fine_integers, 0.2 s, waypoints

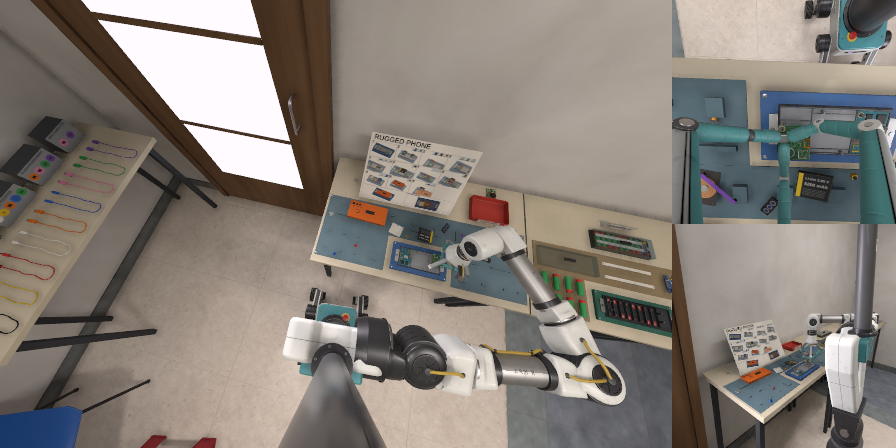R 360 -388 26, 0 0 -100, 54 84 0, 9, tips 0 -11 168, 10 6 168, -9 6 168. Base. Camera 120 -2 949, 36 6 -93, 15 -99 -1
35995,-38815,2618,-8897,-30088,59,906,0,-1106,16779,956,556,16829,-911,554,16811,0,0,0

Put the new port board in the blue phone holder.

36001,-38309,1585,-9354,-29952,-48,0,0,-817,16610,559,350,16626,-567,345,16604,-3,10,1
